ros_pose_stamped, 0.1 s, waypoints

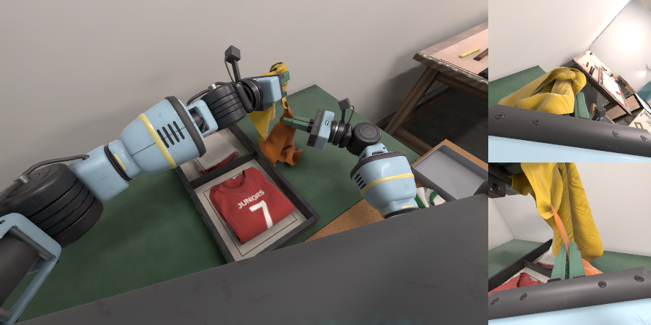R 578 -270 961, 60 80 0, 80 -60 0, 3. L 592 -242 1094, 55 -82 -14, -72 -55 42, 3. Base. Head -15 52. Camera 130 -20 1398, 59 -16 -79, -26 -97 0
right_pose: {position: {x: 0.5780, y: -0.2700, z: 0.9609}, orientation: {x: -0.634, y: -0.314, z: -0.633, w: 0.315}}
right_gripper: {position: 0.0027}
left_pose: {position: {x: 0.5919, y: -0.2424, z: 1.0939}, orientation: {x: 0.727, y: -0.200, z: 0.497, w: 0.428}}
left_gripper: {position: 0.0032}
base: {forward: 0.0000, left: 0.0000, turn_left: 0.000}
head: {pan: -0.263, tilt: 0.909}

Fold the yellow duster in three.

right_pose: {position: {x: 0.5745, y: -0.2753, z: 0.9409}, orientation: {x: -0.646, y: -0.315, z: -0.621, w: 0.312}}
right_gripper: {position: 0.0008}
left_pose: {position: {x: 0.5938, y: -0.2404, z: 1.1087}, orientation: {x: 0.720, y: -0.199, z: 0.506, w: 0.431}}
left_gripper: {position: 0.0021}
base: {forward: -0.0003, left: -0.0001, turn_left: 0.000}
